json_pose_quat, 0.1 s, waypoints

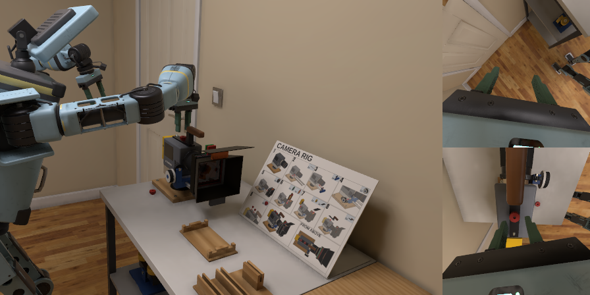R 587 -118 1126, 0 0 -100, -96 -26 0, 37. L 387 332 1170, 33 -1 -94, -78 -57 -27, 70. Base. Camera -50 -1344 1474, 53 79 -29, 84 -54 6
{"right": {"position": [0.587, -0.118, 1.126], "rotation": [0.001, 0.795, -0.607, -0.001], "gripper": 0.037}, "left": {"position": [0.387, 0.332, 1.170], "rotation": [0.074, -0.872, 0.459, -0.150], "gripper": 0.070}, "base": [0.000, 0.000, 0.000]}

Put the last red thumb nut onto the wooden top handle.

{"right": {"position": [0.557, -0.110, 1.126], "rotation": [0.002, 0.820, -0.573, 0.001], "gripper": 0.040}, "left": {"rotation": [0.074, -0.872, 0.461, -0.144]}}
